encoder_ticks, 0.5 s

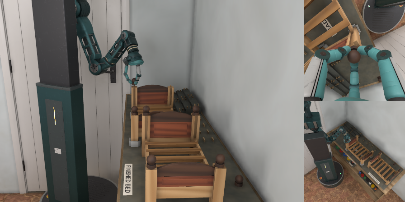R joints 89 14 126 -22 -105 -159, 47 -372 224, -1 0 -100, 54 84 -1, 17, tips 0 -17 152, 14 8 152, -15 9 152. Torso joints 811. Base. Camera -1280 -1055 580, 88 38 -30, 40 -91 2
3057,2212,3485,1794,859,241,17,0,-17,152,14,8,152,-15,9,152,811,0,0,2048

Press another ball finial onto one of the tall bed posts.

3057,2199,3474,1797,882,251,2,0,-2,145,-4,-4,141,2,-1,142,811,0,0,2048
